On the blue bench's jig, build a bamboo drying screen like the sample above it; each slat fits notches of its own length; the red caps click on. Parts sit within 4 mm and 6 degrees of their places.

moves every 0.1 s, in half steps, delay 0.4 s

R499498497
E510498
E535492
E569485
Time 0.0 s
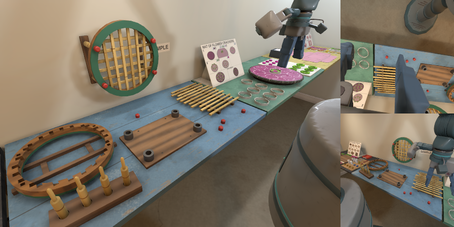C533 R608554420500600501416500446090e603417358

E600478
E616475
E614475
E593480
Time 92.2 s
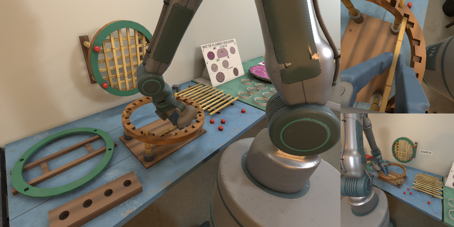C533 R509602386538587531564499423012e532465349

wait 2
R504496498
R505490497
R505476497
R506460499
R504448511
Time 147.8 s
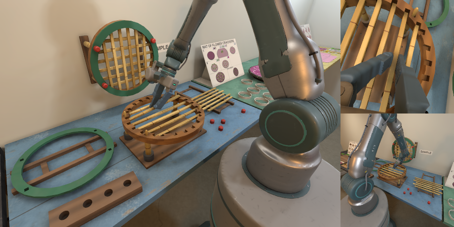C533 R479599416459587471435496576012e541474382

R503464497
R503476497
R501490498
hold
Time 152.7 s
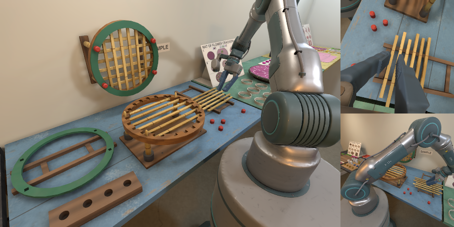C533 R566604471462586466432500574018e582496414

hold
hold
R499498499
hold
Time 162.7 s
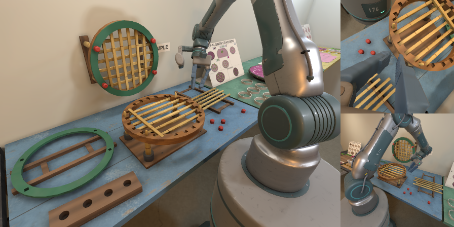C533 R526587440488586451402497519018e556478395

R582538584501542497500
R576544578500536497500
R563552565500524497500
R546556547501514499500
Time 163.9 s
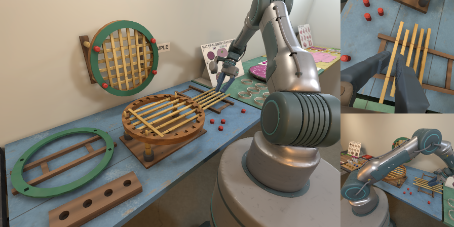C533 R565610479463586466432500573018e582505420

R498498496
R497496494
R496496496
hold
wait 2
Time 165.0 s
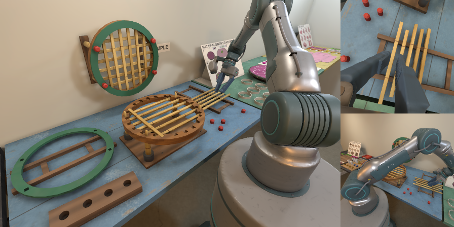C533 R565610479463587466432500573018e582504420

R498524496
R504514493
R507510490
R507512493
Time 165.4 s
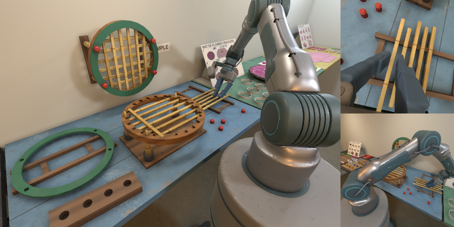C533 R563617477463586466432500573018e581507422

R501514496
R500510497
hold
hold
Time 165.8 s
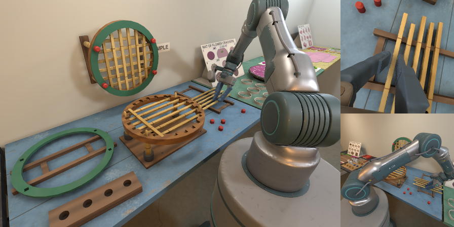C533 R563622477463586466433500574018e582509423

R500496497500500500482
hold
hold
hold
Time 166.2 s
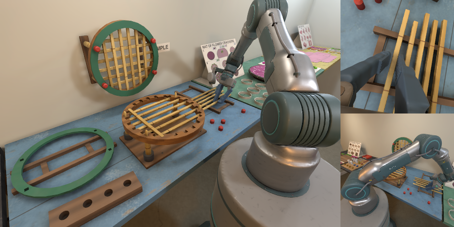C533 R564625476463586466433500574018e582510423

hold
hold
R499484499
R498468496
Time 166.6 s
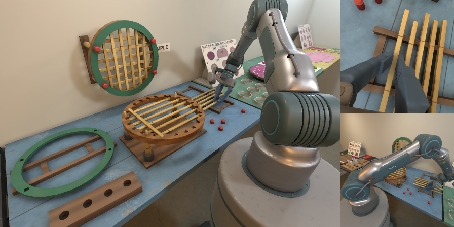C533 R564625476463586466433500574012e582510423

R498446490501498499500
R495426479500494500500
R485412457500482500500
R475408430500472500500
R463414411500464500500
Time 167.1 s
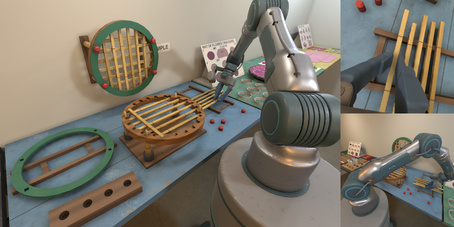C533 R564622476463586466433500574012e582508422

R454426399498456501500
R448442394498452501500
R441452393498452501500
R434458395498454501500
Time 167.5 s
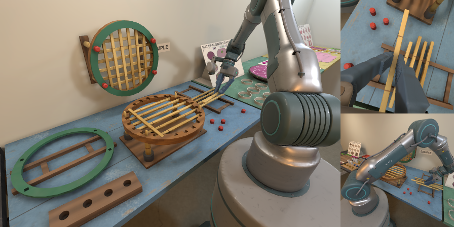C533 R562608470466587464426500568012e578494413

R429464397498454501500
R422470400499452502500
R416476403498452502500
R409482408498454502500
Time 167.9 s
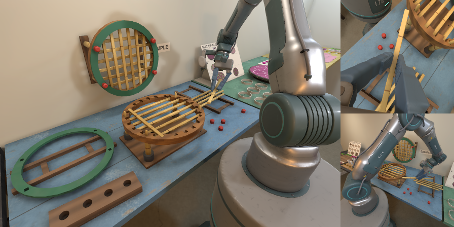C533 R550592446481587455407499537012e568479399

R406486414498454502500
R401490419498454502500
R396494423498454502500
R393500431498454501500
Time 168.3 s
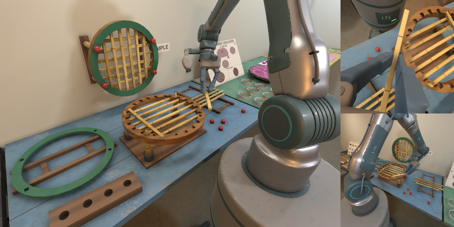C533 R534586424498587451400499502012e557471385

R390506437497454501500
R388512446497460503500
R388518454498466504500
R405526466499478502500
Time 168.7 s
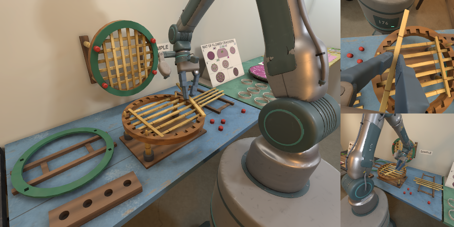C533 R513584407515587453405499468012e545469376

R430532477499490502500
R460532489
R487526497500500503500
R501516498
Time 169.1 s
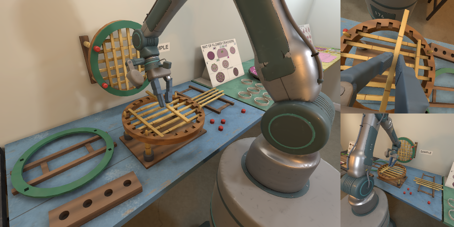C533 R492586396527586458418498443012e529474372

hold
hold
hold
hold
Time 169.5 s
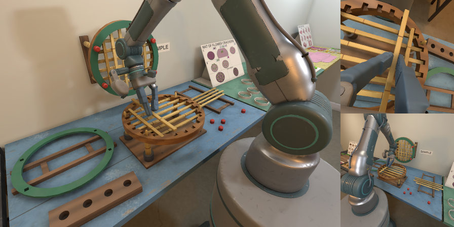C533 R479593392530586459423497437012e521480373

hold
R506498502
hold
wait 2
R504504498
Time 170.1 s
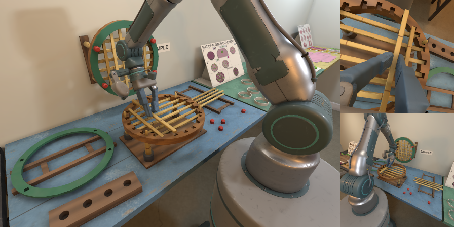C533 R479594392530586460423497437012e520480373

R504510498
R504512498499500502500
R501508498
R501508498
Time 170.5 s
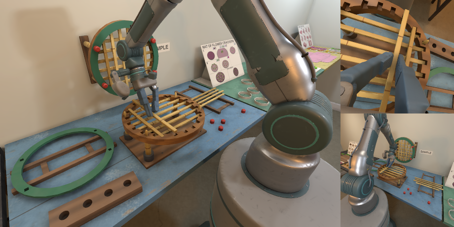C533 R480594392530586460423497437012e520480374

R501508498
R503508500
R503506500
R503504500
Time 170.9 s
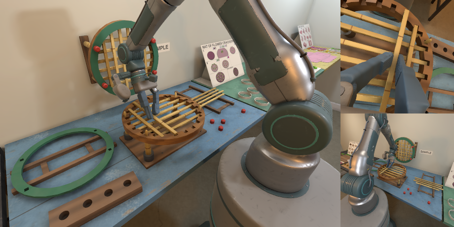C533 R480597392529586459423496437012e520481374

hold
hold
hold
R503496500500500500510
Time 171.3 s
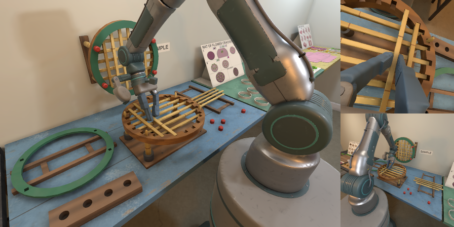C533 R480599392529586459423496437012e519482375

R503498500500500500503
R501496498
R501494498
R501482498
R501468498
R508450506500498500500
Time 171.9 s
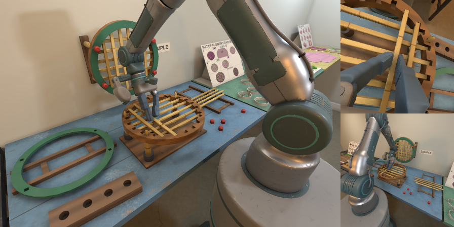C533 R480600392530586459423497437016e519482375

R519436521500494500500
R537434547500484500500
R556446575500470500500
R571466597501458499500
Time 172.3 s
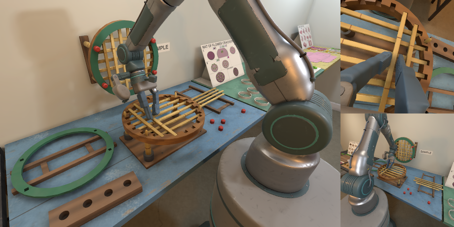C533 R480596392530586459423497437015e520480374

R577482606501450499500
R578496609500446497503
R579504611501444497500
R577510611502444499500
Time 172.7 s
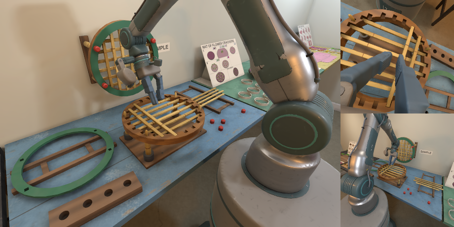C533 R486584402534587463431496428015e526477374

R577514610502444499500
R578520609504444499500
R575524609504444499500
R574526609502444500500
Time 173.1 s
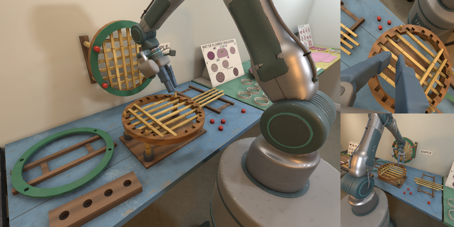C533 R500582422544587476458497409016e530478380

R573530608502444500500
R570534606504444501500
R569536605504444501500
R568540604502446501500
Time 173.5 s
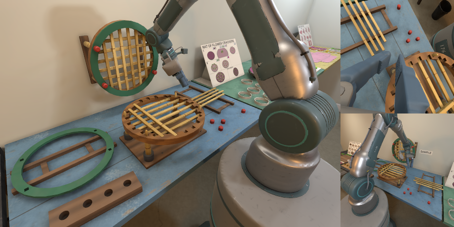C533 R518586449550587499502498400018e534479386

R566544601502450501500
R558550590503460502500
R548552574504474501500
R532548549503486500500
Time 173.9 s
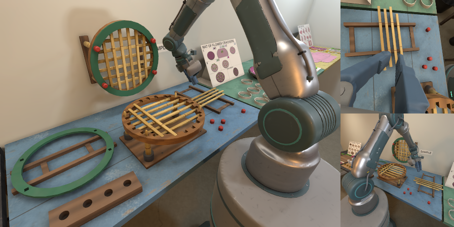C533 R533593473546587520542499409018e541481393

R514538523
R503524506
R500510497501498501500
hold
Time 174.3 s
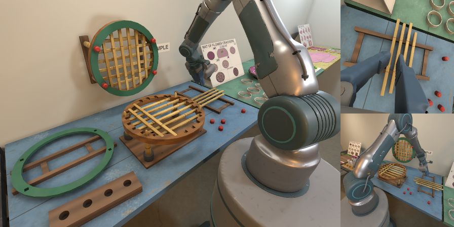C533 R546604493538587532566499425018e548487403

hold
hold
hold
hold
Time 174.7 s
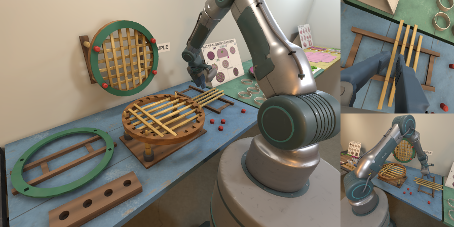C533 R548610496537587533568500426018e548491406

R497496497
R496496496
hold
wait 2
R504510501
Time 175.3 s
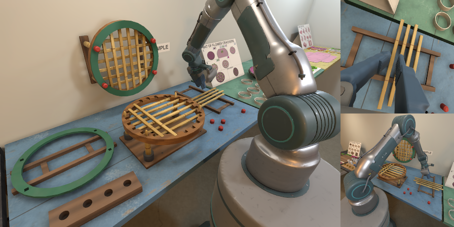C533 R548610496536587534568500427018e548491406

R509526505
R509542505
R506546503
R503538500
R500524500
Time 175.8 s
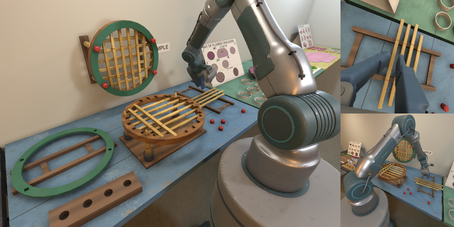C533 R547610496536587534568500427018e548491407

R496514502
R493510505
R494512503
R496516499
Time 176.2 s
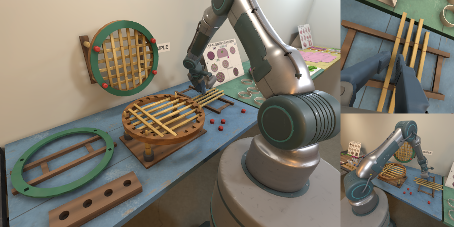C533 R549620497536587533568500427018e548497411

R499510499
hold
R500496497
R500496497501500499482
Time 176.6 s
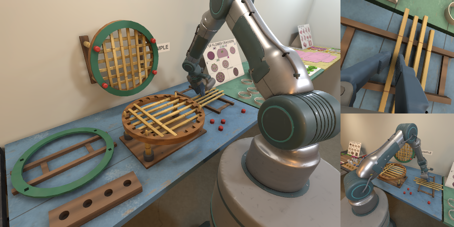C533 R548623498536587534568500427018e547500413

hold
R500498497500500500500
hold
hold
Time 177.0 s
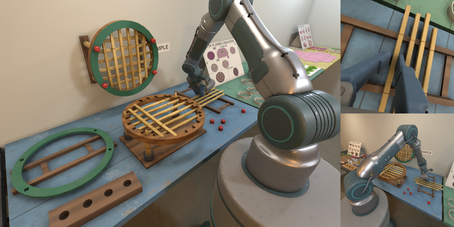C533 R548625498536587534568500427018e546501414

hold
R500484497
R498468496
R494444489500502500500
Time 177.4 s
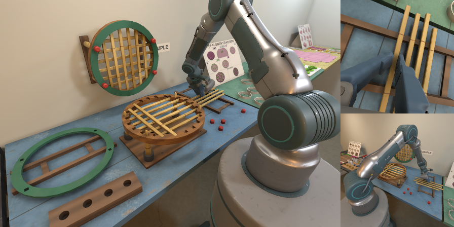C533 R548625498537587534568500427012e546501414

R489430476500508500500
R475418453500522500500
R458416429498534499500
R446422410498546499500
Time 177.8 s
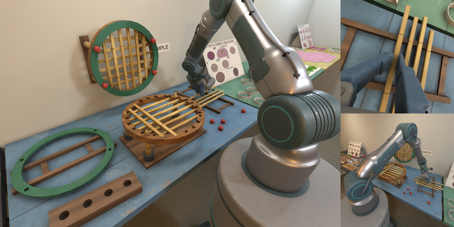C533 R548621498537587534568500427012e547499412

R440432399498554499500
R437442394498556499500
R436450390496556498500
R434458388496558499500
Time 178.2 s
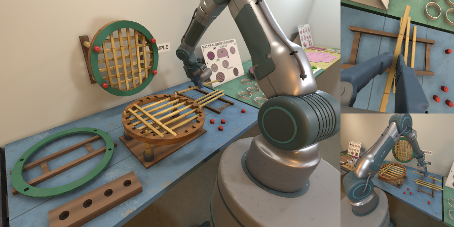C533 R541604487542587527553500415012e545489403

R433462386498558500500
R432466385498556500500
R431470385496556500500
R428476383496558500500
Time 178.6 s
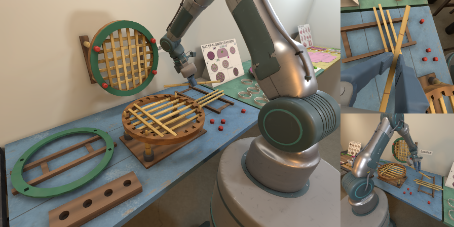C533 R530594467549587510520500402012e538483394

R428482385498558500500
R428486383498558501500
R428492383496556502500
R429502386497552502500
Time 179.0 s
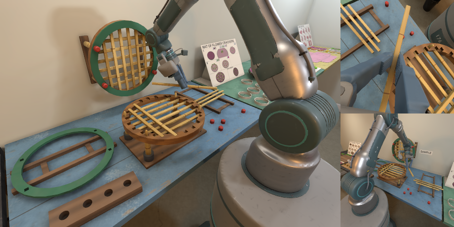C533 R515586443549587489479499402012e533480386

R433514393498546501500
R445530413498532501500
R461542437499518501500
R480542469499510501500
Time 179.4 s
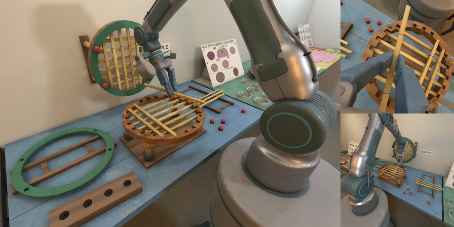C533 R498584415538587467438498422012e530477380

R493532489
R501516498
hold
hold
